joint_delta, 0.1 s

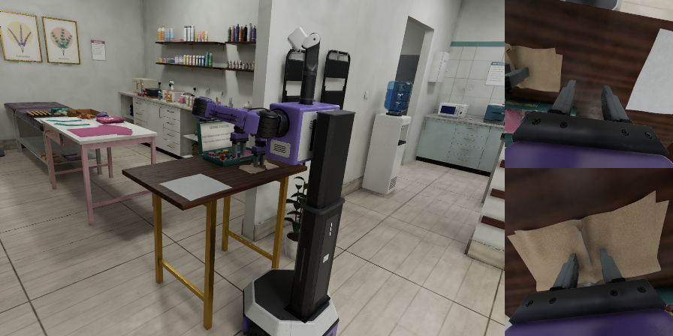R joints 97 44 59 110 -74 -75 92, 444 -166 16, 0 0 -100, 7 100 0, 41. L joints 99 29 76 111 -58 -93 106, 420 41 123, 0 0 -100, 5 100 0, 49. Torso joints 769. Base. Camera -735 1213 579, 63 -71 -31, -73 -68 7

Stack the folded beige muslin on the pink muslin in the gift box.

R495497498496494506498500 B500500500
